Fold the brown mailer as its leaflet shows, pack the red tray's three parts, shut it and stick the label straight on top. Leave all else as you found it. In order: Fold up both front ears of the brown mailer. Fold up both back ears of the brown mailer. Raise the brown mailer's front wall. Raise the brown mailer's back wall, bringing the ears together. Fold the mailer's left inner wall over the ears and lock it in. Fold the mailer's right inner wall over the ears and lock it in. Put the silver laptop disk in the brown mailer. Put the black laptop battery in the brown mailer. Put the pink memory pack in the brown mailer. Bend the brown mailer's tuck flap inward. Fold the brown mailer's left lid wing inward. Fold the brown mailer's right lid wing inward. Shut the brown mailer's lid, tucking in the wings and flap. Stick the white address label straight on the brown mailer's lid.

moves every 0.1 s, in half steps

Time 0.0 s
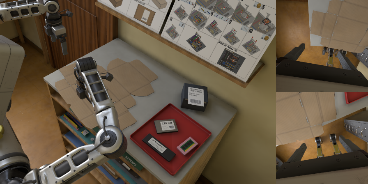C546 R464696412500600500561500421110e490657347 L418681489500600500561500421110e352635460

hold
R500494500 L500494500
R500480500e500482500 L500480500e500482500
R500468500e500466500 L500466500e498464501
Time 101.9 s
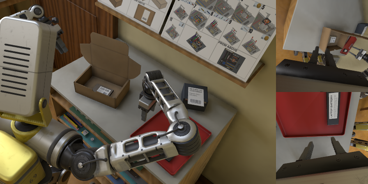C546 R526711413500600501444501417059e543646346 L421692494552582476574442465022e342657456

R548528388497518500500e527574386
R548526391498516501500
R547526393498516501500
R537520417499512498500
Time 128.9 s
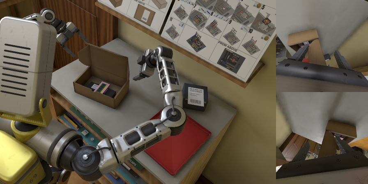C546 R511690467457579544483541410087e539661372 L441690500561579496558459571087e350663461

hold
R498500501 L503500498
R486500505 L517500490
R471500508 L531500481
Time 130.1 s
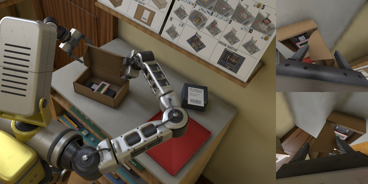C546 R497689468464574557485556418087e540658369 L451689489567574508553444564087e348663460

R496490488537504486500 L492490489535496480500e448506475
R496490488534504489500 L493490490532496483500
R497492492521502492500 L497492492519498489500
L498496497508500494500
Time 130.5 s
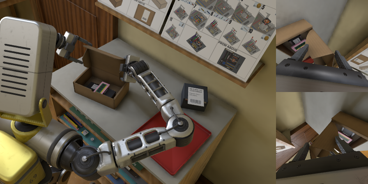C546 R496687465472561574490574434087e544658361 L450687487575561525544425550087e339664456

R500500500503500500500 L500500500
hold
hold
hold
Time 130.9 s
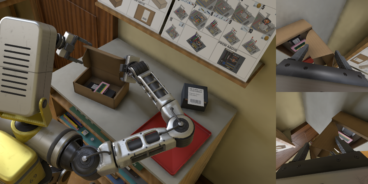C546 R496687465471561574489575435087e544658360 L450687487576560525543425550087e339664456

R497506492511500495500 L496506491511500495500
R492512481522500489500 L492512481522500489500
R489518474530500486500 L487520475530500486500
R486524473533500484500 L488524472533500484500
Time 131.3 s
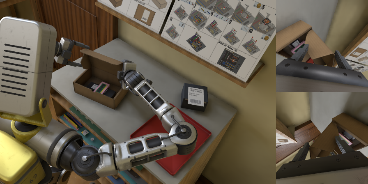C546 R495689462475551582495584446088e546661355 L448689484579551534538416538088e334667453

R485528472535500483500e515562470 L488526472536500485500
R486526473535500483500e513580474 L488526472536500485500
R510512466523500491500e505552487 L486522473524508495500e475532478
R539494455504502499500 L484518474509516509500
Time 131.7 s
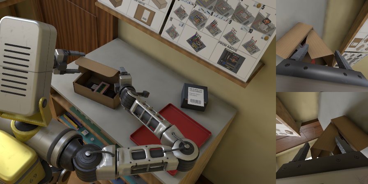C546 R494693454480533592504594467087e548674348 L444694478584535541531406516088e327675447

R530470449489502508500 L483518480501524522500
R495456452478504518500 L484518484498528528500
R461450459472504520460 L489518488497532531500
R436454469469504522460 L496522491498538536500
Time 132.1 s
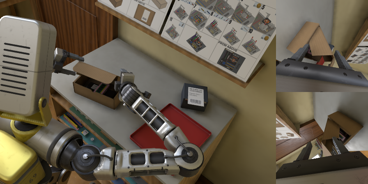C546 R493685445478543588493589455070e549666339 L442697475583550525549413509088e325672446

R420466483467506523460e485442559 L508522494496542540500
R409484503466506524460 L520522498496544540500
R405494518466506524461 L531520503496544540500e578478555
R402498525467506526500 L536518506496544540500e595470555
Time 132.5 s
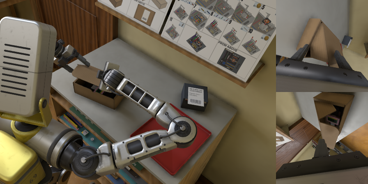C546 R472680445472561574474569433000e544654356 L446702475567574496574433489087e338669456

R402504525470506524500 L536516509498542538500
R404512524475504520500 L534514510499538537500
R411524519482502515500 L526510509499530530500
R423542515 L513506505500516517500
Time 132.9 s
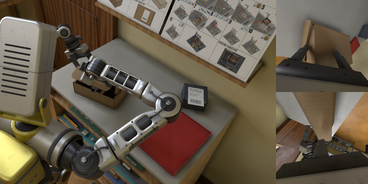C546 R452684450465569564464553423000e534650376 L453704476545587480582451470087e359664464

R440548513e466502549
R466530507e480500527
R490510502 L497502500500500500500
hold
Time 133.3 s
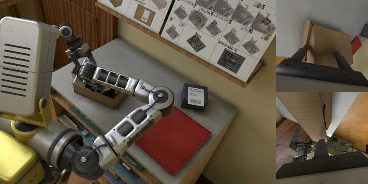C546 R446689451465569564464553423000e529650383 L453704476544588479582452469088e361664465

hold
R500500500
hold
R499506498 L500504500499500498500
R498518494 L498506497496502491500
R498524494500502500500 L498510494494502485500
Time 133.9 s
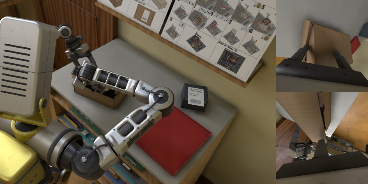C546 R445691451465569564464553423000e529651384 L453704476546586478580449470088e359665464

R499522498 L501514494495500486500
R500520503 L504516495496500491500
R502526506
R505532511
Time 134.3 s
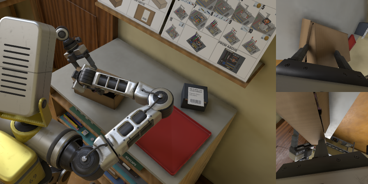C546 R445695451465568564464553424000e529654385 L453705476553582476576442471087e356668464

R508532514
R510530517 L503512498
R509528520 L503514498500500503500
R511526522 L505514497501500504500
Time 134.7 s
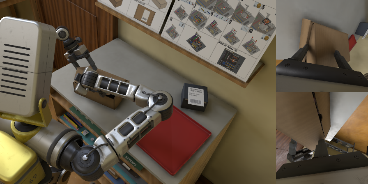C546 R447702454465568564464553424000e530659386 L453706476551583477577444471087e357667464

R510522517 L505516497502500506500
R508518514 L505516497502500506500
hold
R505504507 L503514498498500501500
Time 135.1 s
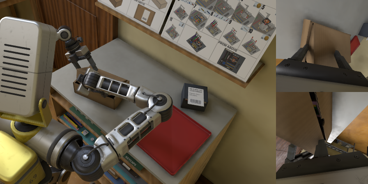C546 R448705457465568564464553424000e530661386 L453706475547585479580448469087e359666464

hold
hold
hold
R505508507 L503514498498500501500
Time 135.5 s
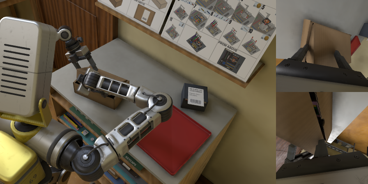C546 R448705457465568564464553423000e530661386 L453706475547586479580449469087e359666465

R505514511 L506518498502500506500
R506516508 L508522497502500510500
R501518502 L508522497504500512500
R499518496 L508524497506500515500
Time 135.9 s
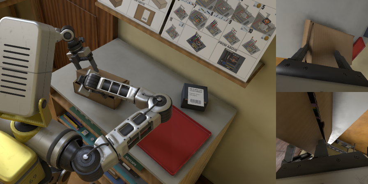C546 R448708458465568564464553424000e530663387 L454707475540590482584457468087e363664465

R502512489e500496497 L508524497506500515500
R520476469 L506524498506500515500
R544436454 L505526497506500515500
R577426460 L505528497509500520500e533486501
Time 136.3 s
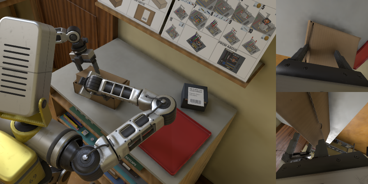C546 R452703451466568564463553424000e534659380 L454709475528595488589470465087e369661466

R604440481 L505532497510500525500e542482500
R624460498 L503532498510500525500
R630480511 L503530498509498523500
R632494517 L502530499508498519500
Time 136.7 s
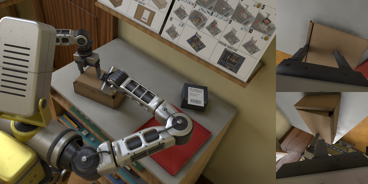C546 R477694449465568564463553424000e544658360 L455711475510599496592489463087e378657465

R633500519 L502528499505498514500
R633502519505496497500 L502526499501498509500
R632504517511494495526 L502524499502498506500
R631506505517492493500
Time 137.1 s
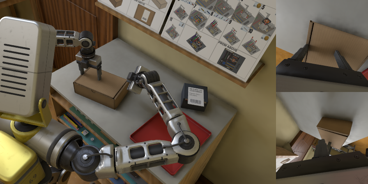C546 R506694453465566566466557425012e548666349 L455712475503600500593498463087e382656465

R630510494520490491500 L502522499498498501500
R626514474522490489500
R620518459523490491500
R617520451521490492500e499522437
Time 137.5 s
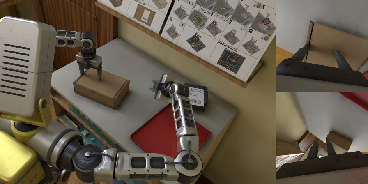C546 R530696449464559573473568432026e549674336 L455713475501600500593499463087e383655465

R618522449520490491500e495518452
R617522451522490489500e496518466
R617522451522490489500
R617522451521490492500
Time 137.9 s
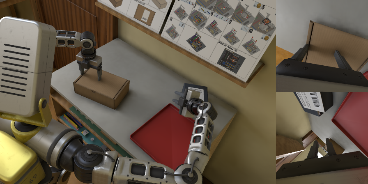C546 R559701436462547579484581444026e548678328 L455713475501600501593500463087e383655465

R615522451521490492500
R602518457519492492500
R591516463516494491500
R571514472513494494500
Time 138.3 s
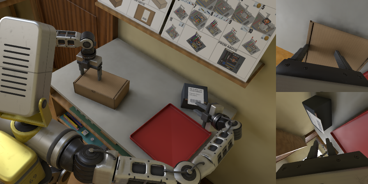C546 R579704427459539583490588454026e548682334 L455713475501600501593500463087e383655465

R540510484
R515504497502500499500
R506502501
hold
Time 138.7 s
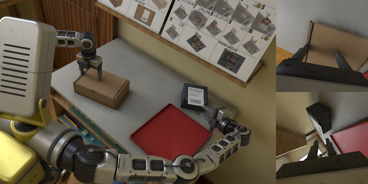C546 R586705423458535584493591459026e548683340 L455713475501600501593500463087e383655465

hold
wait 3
R502502503
R502504503
hold
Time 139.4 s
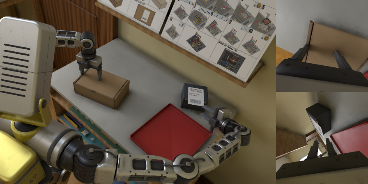C546 R587706424458535584493591458026e548683340 L455713475501600501593500463087e383655465

hold
hold
R495508511506500498500
R492514520513500498500
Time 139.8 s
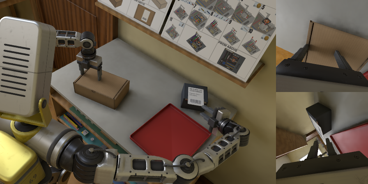C546 R586707425458533585494592461026e548684340 L455713475501600501593500463087e383655465

R490516524518500497500
R488516525518500497500
R487516526517500496500e495538506
R487516526515500497500e489554512
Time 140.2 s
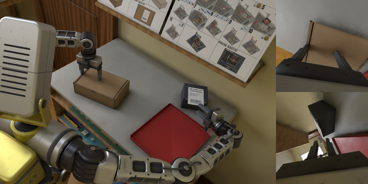C546 R583710430459523588496596473026e547689341 L455713475501600501593500463087e383655465

R488516528516500498500e483560522
R484512533518500497500e480562531
R484510536518500497500e473562541
R489508532512500499500e476542539
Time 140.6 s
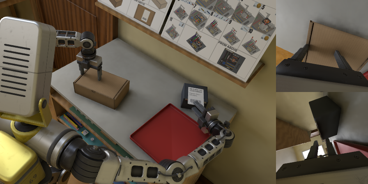C546 R580712436459514590498599484026e543703347 L455713475501600501593500463087e383655465

R491506529504502499474e488522525
R494500519
R497500510500500500500
hold
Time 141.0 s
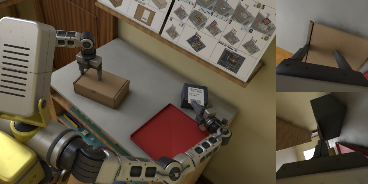C546 R579711440460511591498599488000e541705350 L455713475501600501593500463087e383655465

hold
hold
R500500500 L502494499
R499482498 L502468499495494496500
R494440487 L501456502490474493500
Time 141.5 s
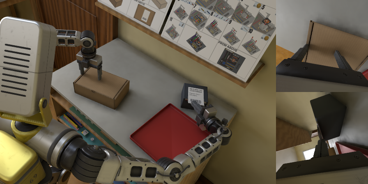C546 R579710440460512591498599486000e541705349 L455710474501600499593499464087e383655464

R481406479 L500462503484452492500e486488498
R445422492498502501500 L499474506480440492500e484494499
R418456512498504501500 L500482507480440492500e481502501
R434482515e500498451 L499492506485460493500e486502500
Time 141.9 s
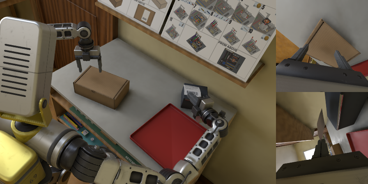C546 R568695439461513591498599485000e542705337 L455704475509599488600491504087e380654464

R473492504e510476469
R497500500e512466479
Re511466485 L502500499
Re511466488
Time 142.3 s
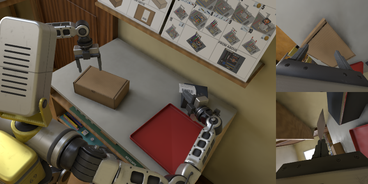C546 R565694439461512591497599486000e544699332 L455703476512598486599490511087e379653464

Re509468489
Re507470490
Re507472493
Re506470491
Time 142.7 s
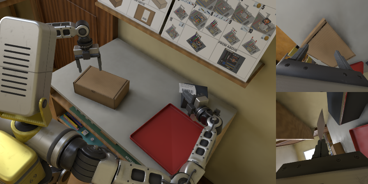C546 R565694439461512591497599486000e546693329 L455703476512598486599490510087e379653464

Re507472495
Re505474497
Re504478499
R474502508500502500500 L498498504494484499460
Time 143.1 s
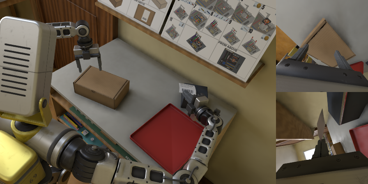C546 R565694439461512591497599486000e547687329 L455703476512598486599490510087e379653464

R430502522497506500500 L497494510485458496460
R394502533496510501500 L496492515480440492460
R385500535497510502500 L495492518479434491467
R385502535497510502500 L495494518477434492500
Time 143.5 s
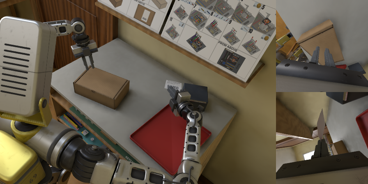C546 R546695445466514593496599484000e547686324 L454702478523595480587489549014e374655465

R388502535496510501500e506478515 L496494515477434492500
R403502532497508500500 L496496515480444492500e465500495
R432500521500506500500 L495496511485460493500e476498497
R452500515498504501500 L500498507490472497500
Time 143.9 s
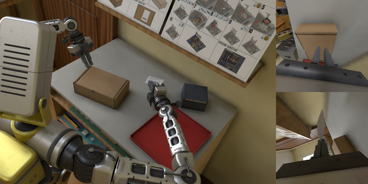C546 R525695452472516595495598482000e548680328 L453701482537590478560495580014e367656464

R456500514498504501500 L499498506493476497500
R458500513 L497498507492476496500
R453502513498502501500 L497498507492478496500
R438504517497506502500e495416555 L500500503494488499500
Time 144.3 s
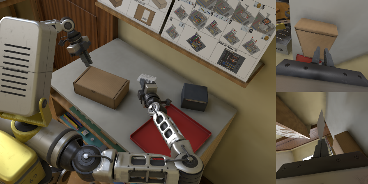C546 R516695455474516595493598482000e549669335 L453700483542588480544499590014e364657464

R424506517496508501500e486412574
R413508515496508498500e477420585
R399510513496510501500
R386510509496510501500
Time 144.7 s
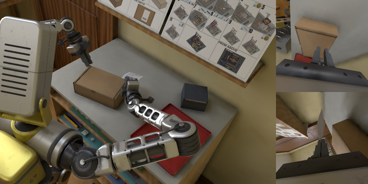C546 R496696458480518596491598480000e544652354 L453700483543588480543500590014e364657464

R383512507496510501500
R384510506498508501500e442484612
R386510502e439500604
R408508501500502500500e447506581
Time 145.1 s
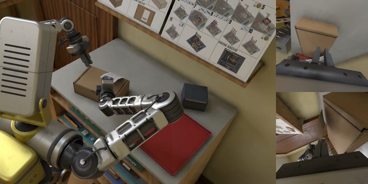C546 R471699459485520597490597478000e532647377 L453700483542588480543500590014e364657464

R448504502
R482502503
hold
hold
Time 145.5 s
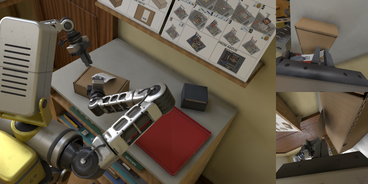C546 R464699460486520597490597478000e527648384 L453700483543588480543500590014e364657464

R500500500
hold
R500506500495500503500 L517502496505500507500
R502522499481500508500 L547502487511500522500
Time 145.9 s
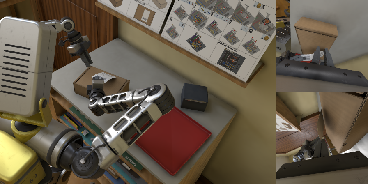C546 R464700460486522597489597477000e527648383 L454700483541589481543500590014e365656464

R502534496474500511500 L573506478517500535500
R500536493472500515500 L580512475520500539500e633458484
R497532492476500512500 L575526474519500541500e638470474
R498520494487500506500 L568538472519500541500
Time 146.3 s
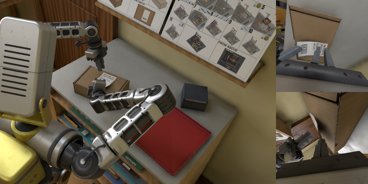C546 R464706459483537592481590460000e528646382 L468702478518598492543500590014e392649461

R498512497 L552546476515500531500
L525540487509500516500
L506528498
L500522500
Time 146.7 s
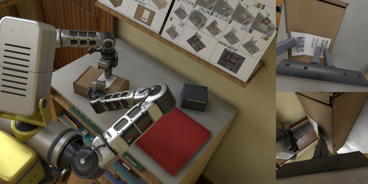C546 R464708458483539590479588458000e528647383 L477712475500600500543500590014e407651457

L500516500
hold
R500498500500500500512 L500510500
R500494500
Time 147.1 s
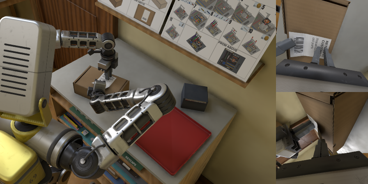C546 R464708458483539590480588458002e528647383 L477713474500600500543500590014e407651458

R498486490500498500500
R496478471502490503500
R510476459502484510500 L500502500
R540478457500478517500 L500486500
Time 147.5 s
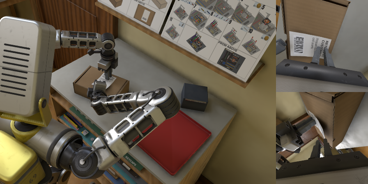C546 R464704453476537589479588457012e532646376 L477713474500600501543499590014e407651458

R565478457498474518500 L492470486
R573476454498472521500 L479462456
R573476458498472521540 L469474439e460462499
R575478464498472521540 L472496444
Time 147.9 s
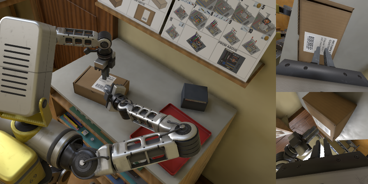C546 R477700444456534583475585453012e546654346 L474707468500600501543499590014e401646457

R577478467498472521540 L481518459
R579478469498472521522 L492530481
R580478471498472521500e502536454 L498532497
R580476471498472521500e499516478 L500528500497500500500
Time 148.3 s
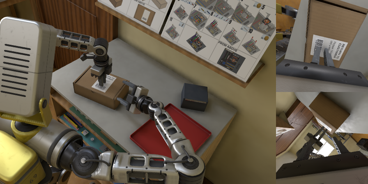C546 R494695437436526572473580446070e548666329 L470711461500600501543500590014e399646458

R564478477498478518500 L500518500502500499500
R532488487500488510500 L500508500514500492500
L500508500519500492500
L500508500511502495500
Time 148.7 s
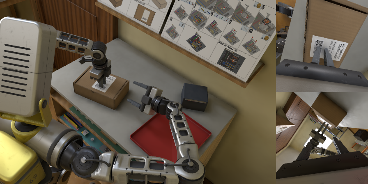C546 R505691433425520563472577443070e548667328 L470713462504600508543491590014e397645458

hold
L500510500500500500500
hold
hold
L500488500
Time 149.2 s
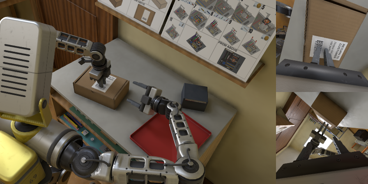C546 R505691433425520563472577442070e548667328 L470713461505599510543489590014e397644458

L497464502
L485436510494500492500e463476499
L466422521488500484540e431480507
L441438534485502482540e404498514
